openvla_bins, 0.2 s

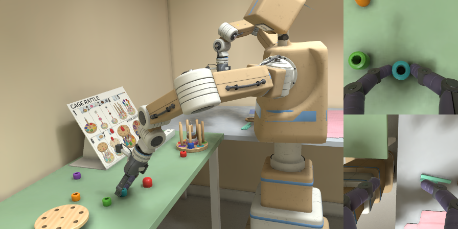R 262 -112 1584, 7 97 24, 39 -25 89, 60, tips 0 -39 146, 0 38 147. L -160 247 1017, -43 80 41, 38 -25 89, 23, tips 0 21 146, 0 -19 146. Base. Camera 495, -7 -97 -24

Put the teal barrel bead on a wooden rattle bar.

128 128 128 128 128 128 122 128 128 128 128 128 128 133 106 131 128 128 128 16 128 127 128 128 128 128 128 128 128
